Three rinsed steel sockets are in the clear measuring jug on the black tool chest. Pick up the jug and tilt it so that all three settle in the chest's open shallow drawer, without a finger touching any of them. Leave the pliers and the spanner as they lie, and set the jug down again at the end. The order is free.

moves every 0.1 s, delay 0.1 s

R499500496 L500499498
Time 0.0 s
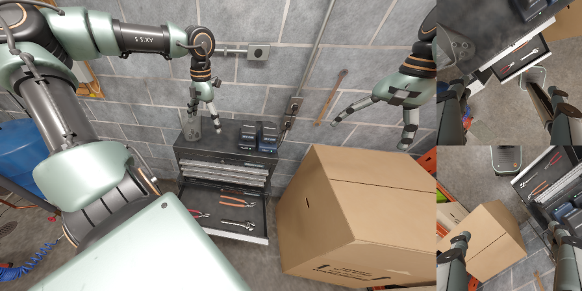C543 R599558332500600500431500572126t500425646i512574647m488574647e570525262 L486571365500600500569500427126t500575645i512426647m488426647e415506327

L502499498500499499500
L504499497499498496500
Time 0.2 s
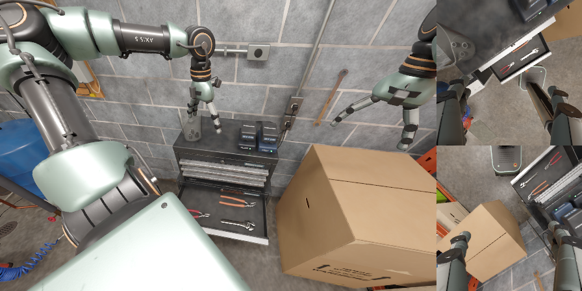C543 R599558332500600500431500572126t500425646i512574647m488574647e570525262 L486571365500600500569500427126t500575645i512426647m488426647e415506327

L510501496497497492500
L518502495495495488500
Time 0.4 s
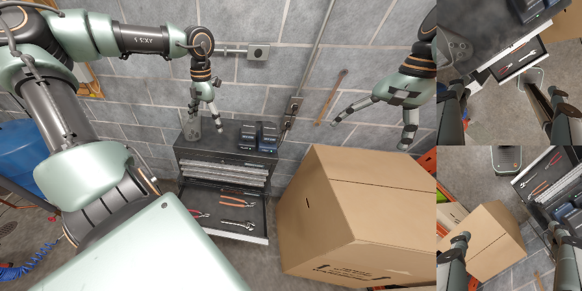C542 R599558332500600499431500573126t500425646i512574647m488574647e570525262 L487571365504600498570496429126t500575645i512426647m488426647e415507328

L526504495492492482500
L534507495490491478500
